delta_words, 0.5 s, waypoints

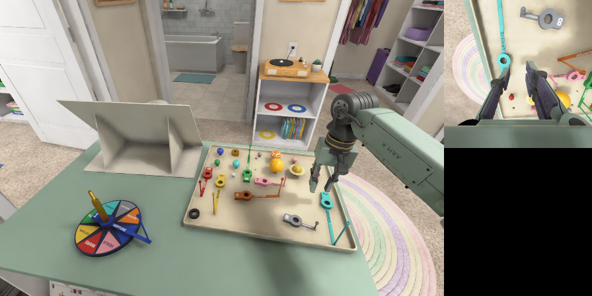R 290 451 412, -1 100 -1, -97 -1 24, 30. Base. Camera 532, 0 61 79, 100 0 0

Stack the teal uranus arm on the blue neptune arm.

R right 42 down 24 away 16 tipaway 0 B500500500
